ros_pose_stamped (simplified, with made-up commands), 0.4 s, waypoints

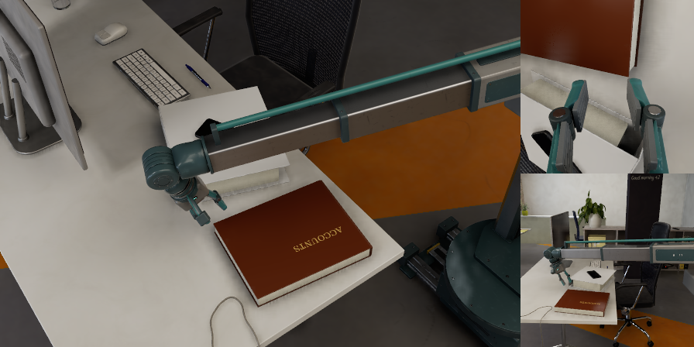R 855 -359 836, -45 6 -89, 89 -12 -45, 39. Base. Camera 1345 568 2112, -38 -55 -74, -81 59 -3
pose: {position: {x: 0.8549, y: -0.3592, z: 0.8355}, orientation: {x: -0.731, y: -0.642, z: 0.152, w: 0.175}}
gripper: {position: 0.0390}
base: {forward: 0.0000, left: 0.0000, turn_left: 0.000}

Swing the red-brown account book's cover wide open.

pose: {position: {x: 0.8650, y: -0.3477, z: 0.8275}, orientation: {x: -0.738, y: -0.629, z: 0.157, w: 0.185}}
base: {forward: 0.0000, left: 0.0002, turn_left: 0.000}
